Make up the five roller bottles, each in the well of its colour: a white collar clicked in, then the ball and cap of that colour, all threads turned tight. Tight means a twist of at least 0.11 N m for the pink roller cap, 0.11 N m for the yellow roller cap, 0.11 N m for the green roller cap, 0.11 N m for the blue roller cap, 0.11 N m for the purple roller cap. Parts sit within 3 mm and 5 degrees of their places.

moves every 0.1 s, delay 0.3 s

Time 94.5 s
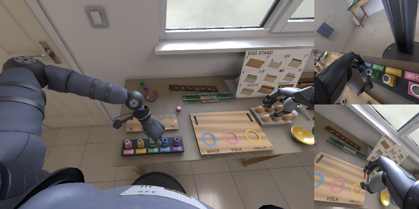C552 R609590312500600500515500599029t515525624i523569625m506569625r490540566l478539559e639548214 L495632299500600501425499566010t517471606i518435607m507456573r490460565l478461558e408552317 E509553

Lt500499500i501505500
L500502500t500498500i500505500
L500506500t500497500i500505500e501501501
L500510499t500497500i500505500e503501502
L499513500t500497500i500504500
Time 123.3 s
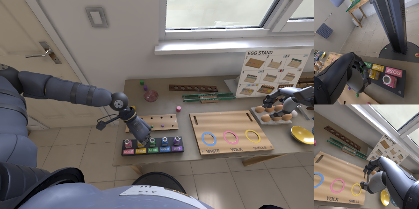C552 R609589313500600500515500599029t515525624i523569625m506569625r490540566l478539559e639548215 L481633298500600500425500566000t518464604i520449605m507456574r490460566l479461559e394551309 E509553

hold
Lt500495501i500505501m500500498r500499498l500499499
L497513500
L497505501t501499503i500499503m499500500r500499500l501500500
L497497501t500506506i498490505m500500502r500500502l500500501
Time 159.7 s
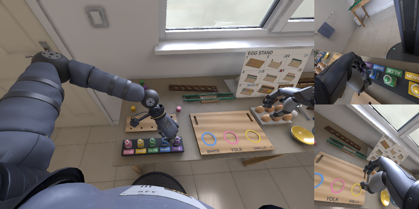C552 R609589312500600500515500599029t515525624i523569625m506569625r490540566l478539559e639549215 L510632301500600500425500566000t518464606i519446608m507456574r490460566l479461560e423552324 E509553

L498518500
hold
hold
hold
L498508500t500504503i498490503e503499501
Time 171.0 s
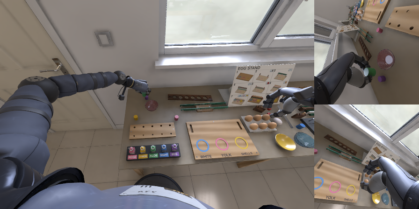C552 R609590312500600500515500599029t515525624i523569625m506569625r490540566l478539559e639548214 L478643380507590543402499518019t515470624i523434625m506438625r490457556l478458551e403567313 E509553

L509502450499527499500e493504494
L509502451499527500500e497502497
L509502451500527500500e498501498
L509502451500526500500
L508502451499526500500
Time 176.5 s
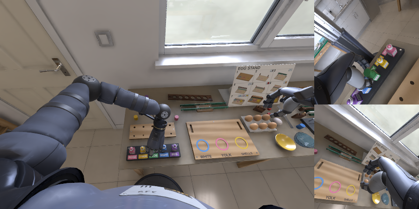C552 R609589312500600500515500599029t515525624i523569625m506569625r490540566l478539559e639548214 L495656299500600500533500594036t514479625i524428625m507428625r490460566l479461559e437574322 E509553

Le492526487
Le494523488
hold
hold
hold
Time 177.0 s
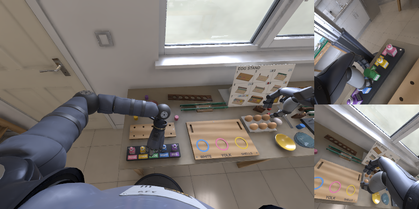C552 R609589312500600500515500599029t515525624i523569625m506569625r490540566l478539559e639548214 L495656299500600500533500594036t514479625i524428625m507428625r490460566l479461559e432588316 E509553

L500499500t501498500i500501500m500501500
L500498500
L500498500
L500498500500496500500
L500499500500476500500
L499499499499456500500
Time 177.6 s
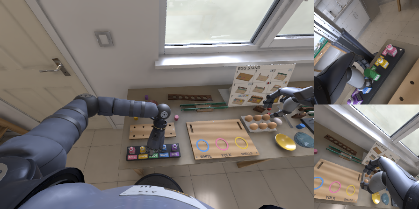C552 R609589312500600500515500599029t515525624i523569625m506569625r490540566l478539559e639548214 L495656299500600500533500594034t515477625i524429625m507428625r490460566l479461559e432588316 E509553

L498499500499446500500
L499500500500445500500
L500501500500445500500e454500476
L500501500500444500500
L500500500500444500500
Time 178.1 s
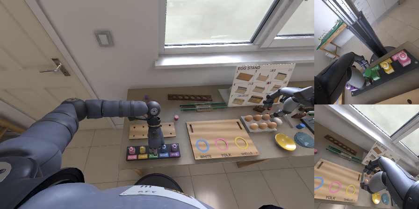C552 R609589312500600500515500599029t515525624i523569625m506569625r490540566l478539559e639548214 L495655299500600500468500595033t515477625i524429625m507429625r490460566l479461559e413591308 E509553

L501500499500445499500e467517457
L500500499501448499500e475527451
L499500499501450500500
L500500500501450500500
L501500500500448500500
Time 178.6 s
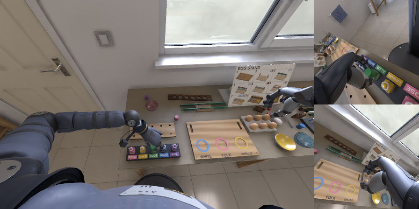C553 R609590312500600500515500599029t515525624i523569625m506569625r490540566l478539559e639548214 L495656299499600499402500520033t515477625i524429625m507429625r490460566l479461559e394597288 E509553

L501500500501446500500
L500500501501445500500
L500500501501444500500
L500501500501444501500
L500501499500458501500
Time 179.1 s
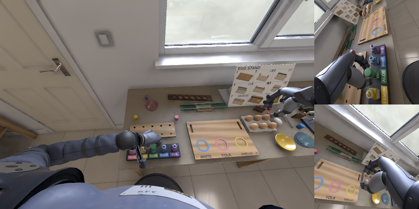C552 R609589312500600500515500599029t515525624i523569625m506569625r490540566l478539559e639548214 L495656298500600499428499431033t515477625i524429625m507429625r490460566l479461559e399615264 E509553

L500501499500481501500
hold
hold
Lt500498500i500501500m500501500
Lt500494500i500505500m500505500
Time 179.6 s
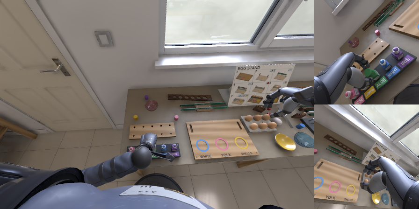C552 R609590312500600500515500599029t515525624i523569625m506569625r490540566l478539559e638548215 L494656299500600499488500401033t515477625i524429625m507429625r490460566l479461559e415626250 E509553

hold
Lt500494500i500505500m500505500
Lt500495500i500505500m500505500
Lt500500499i500501500m500505500
Lt500497499i500501500m500501500
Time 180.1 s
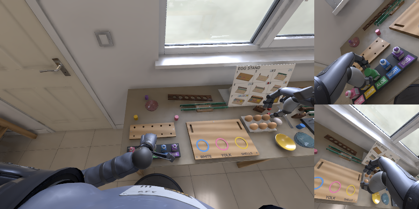C552 R609589312500600500515500599029t515525624i523569625m506569625r490540566l478539559e638548215 L494656299500600500488500401024t515472625i524433625m507433625r490460566l479461559e416626250 E509553

Lt501488496i499505498m499503498r500500499l500500499
Lt502480495i499508498m499506497r500500497l500500497
Lt501482495
Lr500500497
L500500500500515500500i498509497m500507497r500500497l501499498
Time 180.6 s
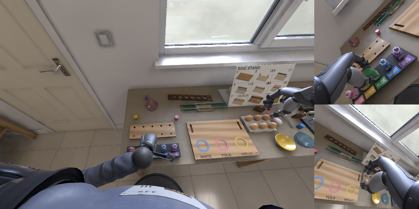C552 R609589312500600500515500599029t515525624i523569625m506569625r490540566l478539559e639548214 L494656299500600500488500401021t515471624i524435625m506435625r490460565l479461559e416626250 E509553

L501500500500538500500l501499498
L500500501500553500500t501483495i498510497m500508497r500500497l501499498e449464544
L499500501500557499500t502481494i498511497m500509497r500500497l500500498
L499500500500556499500t502479493l500500498
L500500500500554499500i498512497r500499498l500500498
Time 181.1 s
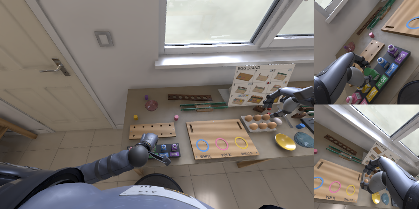C552 R609589312500600500515500599029t515525624i523569625m506569625r490540566l478539559e638548215 L495656299499600500453499412019t515470624i524435625m506436625r490460561l479460555e403618261 E509553

L501499500499552499500m500509496r500499498l500499498
L500500500499550499500
L500500501499548499500
L499500501499549499500r499499499l500499499
L500500500499552500500
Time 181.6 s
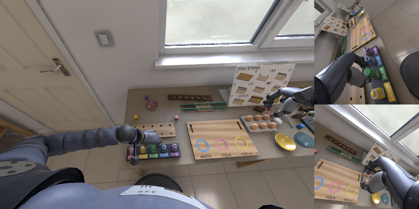C552 R609589312500600500515500599029t515525624i523569625m506569625r490540566l478539559e639548214 L495656298499600500400499494019t515470624i524435626m506436625r490459557l478459552e394598287 E509553

L501500499500554500500
L501500500500556500500r500498500
L500500500499557500500
L500500500499557500500
L500500500500557500500
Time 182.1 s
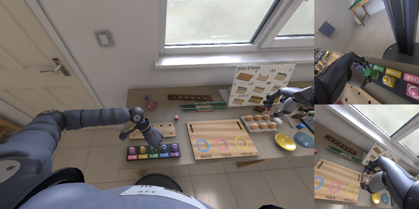C552 R609589312500600500515500599029t515525624i523569625m506569625r490540566l478539559e639548214 L494656299500600501438499579019t515470624i523435626m506436625r490458556l478458551e410593305 E509553

L500500499501558500500
L500500499501558500500
L501500500501555500500e544482516
L501500500500537501500e531480514
L500499500500515501500
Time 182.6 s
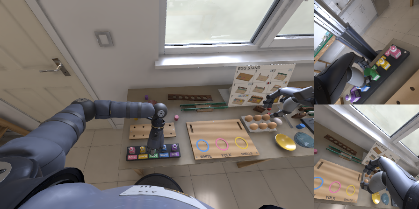C552 R609589312500600500515500599029t515525624i523569625m506569625r490540566l478539559e639548214 L494656298501600500541500591019t515470624i523435626m506436625r490457556l478458551e435591315 E509553

hold
L499500500
hold
hold
Lt501479493i499512496
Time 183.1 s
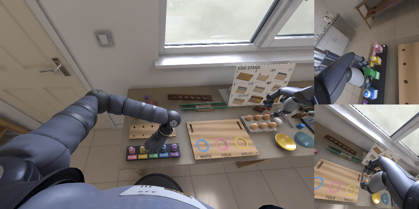C552 R609589312500600500515500599029t515525624i523569625m506569625r490540566l478539559e639548214 L494656299500600500576500565019t515470624i523435626m506436625r490457556l478458551e443585318 E509553

L500499500t500488497i499507498m500505498
Lt500499500i500501500m500501500
L499498500t500501500i499498500m500499500
L500498500t501502500i499497500m500497500
L500498500500489500500t500503500i499496500m500496500
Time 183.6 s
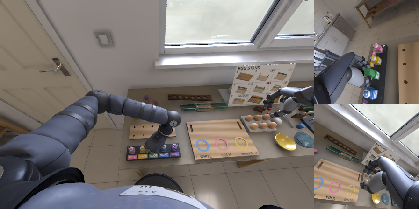C552 R609589312500600500515500599029t515525624i523569625m506569625r490540566l478539559e639548214 L494656299500600500576500565020t515470625i524435626m506436625r490457556l478458551e443585318 E509553

L500498500500467500500t500505500i500495500m500494500r500501502l500501501
L499499500500450500500m500496500r500502503l500502504e463507492
L499500500500444500500i501498500m500498500r500503505l501502506
L499500500500443500500r500502506l501501503
L499500500500443500500i500501500l500500502e450505481
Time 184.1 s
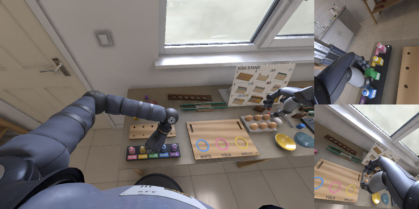C552 R609589312500600500515500599029t515525624i523569625m506569625r490540566l478539559e638548214 L494655299500600500551500586030t515475625i523430626m506430625r490457557l478458551e434587317 E509553

L500500500500443499500r500500504l500500502
L500501500500443499500r500500502
L500501499500444499500r500500502e456499473
L500500499500447499500l500500501e463501471
L500500499500450499500l500500501e469511465
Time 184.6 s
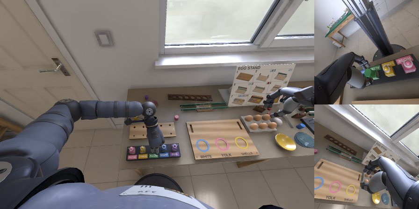C552 R609589312500600500515500599029t515525624i523569625m506569625r490540566l478539559e639548214 L494655299499600500448500585033t515477625i524429626m506429625r490460564l478460557e408590305 E509553

L500500499500453500500
L500500499501454500500
L501500500501453500500e491526460
L501500500501450500500l501501501
L501500500501447500500
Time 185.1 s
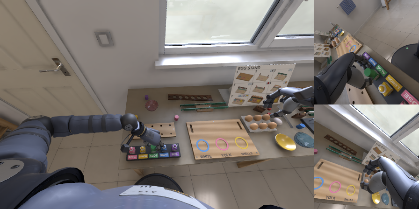C552 R609589312500600500515500599029t515525624i523569625m506569625r490540566l478539559e639548214 L494656299499600499400499506033t515477625i524429626m506429625r490460566l478460558e393595289 E509553

L500500500501445500500
L500500500501443500500
L500501501501442501500e550544457
L500501500501453501500
L501500499501476501500
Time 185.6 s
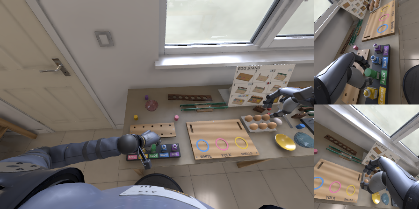C552 R610590312500600500515500599029t515525624i523569625m506569625r490540566l478539559e639548215 L495656299501600499439499421033t515477625i524429626m506429625r490460566l479461559e402617263 E509553

hold
hold
L499500500
hold
Lt500495500i500505500m500503500
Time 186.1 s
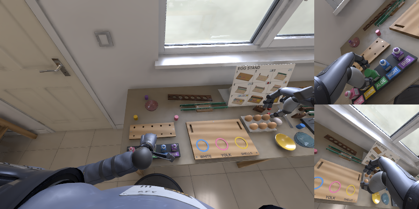C552 R609589312500600500515500599029t515525624i523569625m506569625r490540566l478539559e638548214 L494656299500600500488500401033t515477625i524429626m506429625r490460566l479461559e414625255 E509553

Lt500494500i500506500m500505500
Lt500494500i500507500m500505500
Lt500494500i500507500m500505500
Lt500499499i500502499m500505500
Li500501499m500505500
